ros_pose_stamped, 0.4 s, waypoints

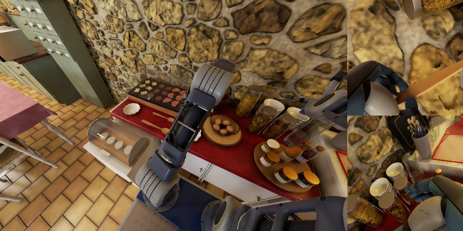R 668 -238 464, 80 43 -43, 26 -88 -39, 81, tips 13 -10 103, 18 89 104, 3 90 105, -11 90 102. L 949 70 387, 66 54 -53, -65 76 -3, 7, tips 14 -25 90, 15 -51 92, 5 -37 57, -8 -35 50. Camera 132 36 768, 60 31 -74, 46 -89 0
right_pose: {position: {x: 0.6678, y: -0.2381, z: 0.4640}, orientation: {x: -0.845, y: -0.020, z: -0.477, w: 0.241}}
right_gripper: {position: 0.0806}
right_thumb: {thumb_x: 0.0125, thumb_y: -0.0103, thumb_z: 0.1033}
right_index: {index_x: 0.0178, index_y: 0.0890, index_z: 0.1043}
right_middle: {middle_x: 0.0033, middle_y: 0.0896, middle_z: 0.1053}
right_ring: {ring_x: -0.0106, ring_y: 0.0899, ring_z: 0.1022}
left_pose: {position: {x: 0.9493, y: 0.0697, z: 0.3874}, orientation: {x: -0.308, y: 0.818, z: 0.154, w: 0.461}}
left_gripper: {position: 0.0067}
left_thumb: {thumb_x: 0.0139, thumb_y: -0.0250, thumb_z: 0.0905}
left_index: {index_x: 0.0149, index_y: -0.0515, index_z: 0.0916}
left_middle: {middle_x: 0.0052, middle_y: -0.0370, middle_z: 0.0567}
left_ring: {ring_x: -0.0084, ring_y: -0.0348, ring_z: 0.0502}

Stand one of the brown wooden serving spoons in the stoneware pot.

right_pose: {position: {x: 0.6678, y: -0.2379, z: 0.4640}, orientation: {x: -0.845, y: -0.020, z: -0.477, w: 0.241}}
left_pose: {position: {x: 1.0278, y: 0.0365, z: 0.3768}, orientation: {x: -0.302, y: 0.800, z: 0.158, w: 0.493}}
left_gripper: {position: 0.0000}
left_thumb: {thumb_x: 0.0144, thumb_y: -0.0273, thumb_z: 0.0899}
left_index: {index_x: 0.0151, index_y: -0.0487, index_z: 0.0903}
left_middle: {middle_x: 0.0051, middle_y: -0.0371, middle_z: 0.0569}
left_ring: {ring_x: -0.0084, ring_y: -0.0348, ring_z: 0.0503}
